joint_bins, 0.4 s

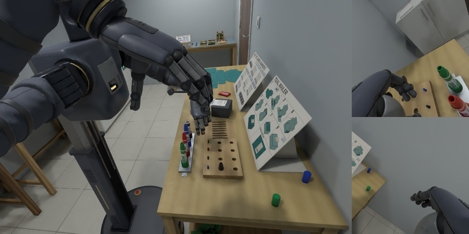R joints 102 84 -58 119 -89 98 -146, 410 -380 519, 0 0 -100, 100 0 0, 96, tips 15 -12 123, 21 106 124, 4 106 125, -13 107 122, -28 104 102. L joints 38 34 -55 115 59 -67 -16, 431 24 168, 6 -3 -100, -23 97 -4, 29, tips 15 -25 124, 24 -69 126, 6 -69 126, -10 -41 64, -21 -40 58. Torso joints 780. Base. Camera 475 -653 657, -17 84 -52, 98 12 -13

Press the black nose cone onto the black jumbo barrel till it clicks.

128 128 128 128 128 128 128 255 128 128 128 128 128 128 128 128 128 128 128 128 128 128 128 146 79 115 54 126 135 110 78 128 128 128 128 128 128 129 128 127 128 129 129 128 128 129 128 128 128 128
